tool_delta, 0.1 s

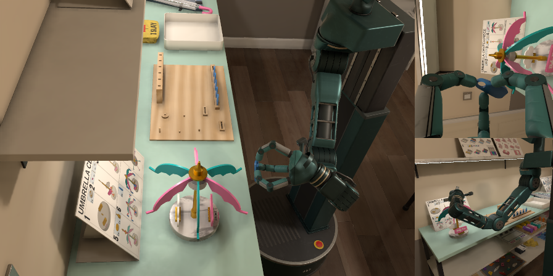R 189 826 694, -95 21 21, 11 90 -43, 29, tips 0 -23 135, 20 11 135, -20 12 136. Base. Camera 1183, 5 72 69, 100 -7 0

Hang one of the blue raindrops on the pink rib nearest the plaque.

R485526480516512464485t500500500i498499499m503498498 B500500500
